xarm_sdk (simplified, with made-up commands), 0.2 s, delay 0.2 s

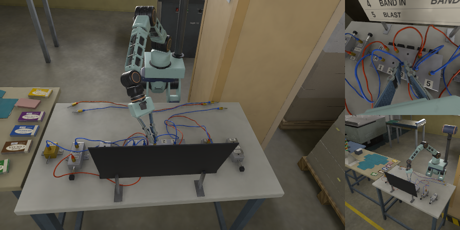R 719 -81 1020, 50 34 -80, 51 -86 -5, 11. Base. Camera 1406 -137 1809, -72 14 -68, 11 99 9
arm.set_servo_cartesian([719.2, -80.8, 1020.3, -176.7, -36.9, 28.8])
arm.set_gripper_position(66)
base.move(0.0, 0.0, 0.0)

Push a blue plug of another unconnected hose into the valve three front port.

arm.set_servo_cartesian([719.5, -80.8, 989.4, -176.5, -35.9, 28.8])
arm.set_gripper_position(0)
